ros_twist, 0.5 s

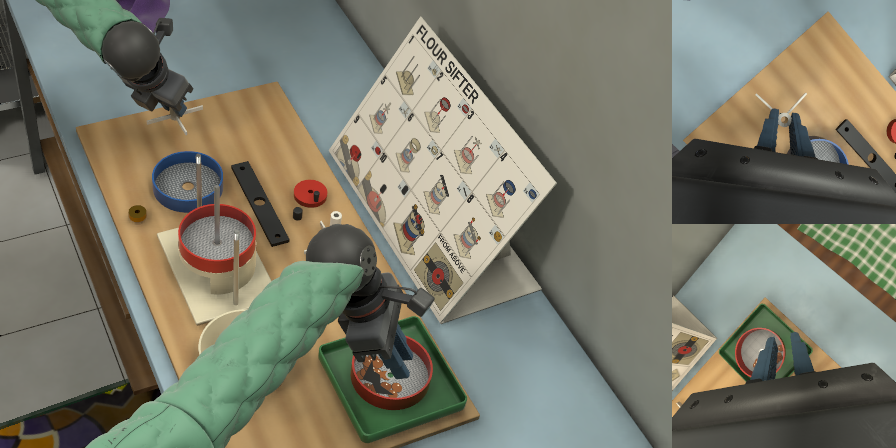R 957 -34 158, 46 -9 -88, -19 -98 0, 20. L 590 530 95, 25 40 -88, 86 -52 0, 16. Base. Camera 779 -906 1369, 5 68 -73, 100 0 7

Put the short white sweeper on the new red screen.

right_twist: {linear: {x: 0.001, y: 0.000, z: -0.001}, angular: {x: 0.00, y: 0.00, z: 0.00}}
right_gripper: {position: 0.020}
left_twist: {linear: {x: 0.050, y: -0.155, z: 0.175}, angular: {x: 0.00, y: 0.00, z: 0.00}}
left_gripper: {position: 0.000}
cmd_vel: {linear: {x: 0.000, y: 0.000}, angular: {z: 0.000}}
